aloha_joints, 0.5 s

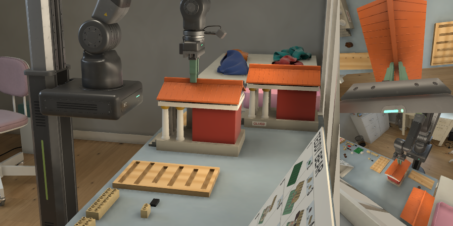R joints 3 28 110 0 42 -3, 416 -84 221, 0 0 -100, 1 -100 0, 11. Torso joints 541. Base. Camera 757 -1552 521, -27 93 -27, 96 27 -1
[0.052, 0.483, 1.927, -0.003, 0.732, -0.058, 0.10, 0.541, 0.000, 0.000, 0.000]

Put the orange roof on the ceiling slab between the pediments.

[0.058, 0.484, 1.924, 0.010, 0.733, -0.074, 0.21, 0.541, 0.000, 0.000, 0.000]
